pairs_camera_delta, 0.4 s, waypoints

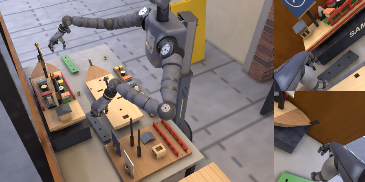R -569 -307 1870, 1 74 67, -92 27 -28, 65, tips 15 8 124, 24 89 126, 6 86 125, -10 40 67, -21 39 60. L -213 134 1481, 2 74 67, 90 -31 31, 36, tips 15 -10 125, 16 -79 126, 7 -43 74, -10 -40 66, -21 -39 59. Base. Camera 1205, -1 -74 -67

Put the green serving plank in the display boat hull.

R: position x=+18 y=+27 z=+89 rotation rx=+0.0 ry=-0.2 rz=-0.3 grip=-2 thumb thumb_x=+0 thumb_y=+1 thumb_z=+0 index index_x=+0 index_y=-3 index_z=+0 middle middle_x=+0 middle_y=-1 middle_z=+0 ring ring_x=+0 ring_y=+0 ring_z=-1 little little_x=+0 little_y=+1 little_z=+0 | L: position x=-23 y=+53 z=+57 rotation rx=-0.2 ry=-3.9 rz=-3.3 grip=+4 thumb thumb_x=+0 thumb_y=+1 thumb_z=+0 index index_x=+0 index_y=-5 index_z=+0 middle middle_x=+0 middle_y=+0 middle_z=+0 ring ring_x=+0 ring_y=+1 ring_z=+0 little little_x=+0 little_y=+0 little_z=+0 | base forward=+0 left=+0 turn_left=+0.1
